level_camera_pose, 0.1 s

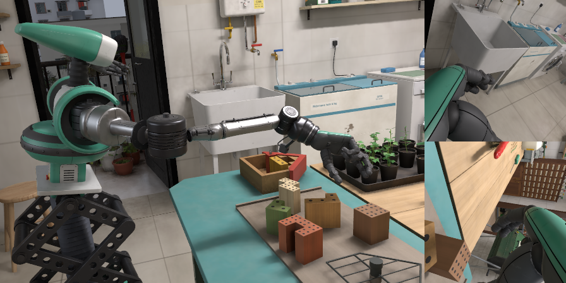R 328 392 933, 29 64 -71, 92 0 38, 75, tips 15 2 124, 24 91 125, 7 92 126, -10 40 66, -21 39 60. L -429 148 1826, 89 45 -11, -9 -7 -99, 96, tips 15 12 123, 21 -106 124, 4 -106 125, -13 -107 122, -28 -104 102. Base. Camera 1324, -2 28 96, 100 8 0
R582598483529564429592500538075t500500500i500500500m500500500r500500500l500500500 L393537706589545489491493401096t500500500i500500500m500500500r500500500l500500500 B500500500

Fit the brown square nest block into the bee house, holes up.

R586601473530564429592500539075r500500499
